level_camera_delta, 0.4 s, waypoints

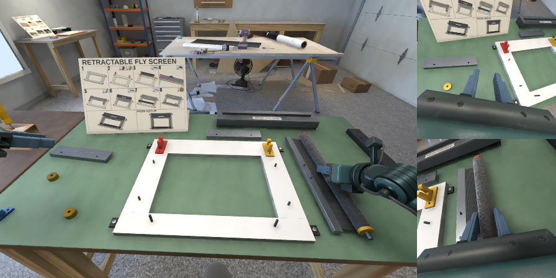R 370 420 386, -3 65 76, 100 8 -3, 31. L -380 255 324, 36 65 67, 89 -1 -46, 30. Base. Head 2 38. Camera 448, 0 61 79, 100 0 0

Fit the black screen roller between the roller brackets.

R427416528502451494470 L500500500 B500500500
